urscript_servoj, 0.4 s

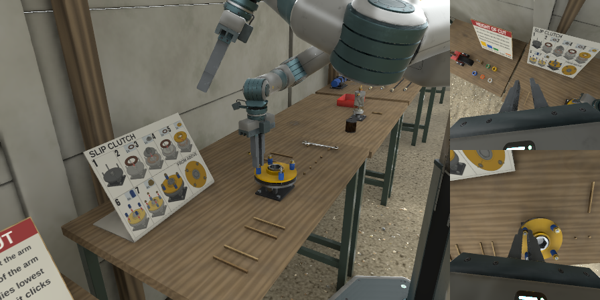R joints 55 19 -76 95 -122 94 114, 559 -40 120, -1 0 -100, -68 -73 1, 12. L joints 82 47 -64 113 -114 98 60, 674 265 466, 48 1 -88, 2 -100 0, 28. Torso joints 929. Base. Camera 544 1033 628, 11 -91 -39, -99 -10 -5
servoj([0.9673, 0.3310, -1.3196, 1.6525, -2.1304, 1.6424, 1.9825]) # right
rq_move(230) # right
servoj([1.4338, 0.8192, -1.1180, 1.9717, -1.9849, 1.7030, 1.0454]) # left
rq_move(200) # left
set_torso([0.929])
set_base([0.000, 0.000, 0.0000])

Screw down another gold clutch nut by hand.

servoj([0.9643, 0.3293, -1.3145, 1.6506, -2.1327, 1.6468, 2.0164]) # right
rq_move(238) # right
set_base([0.000, 0.000, 0.0002])
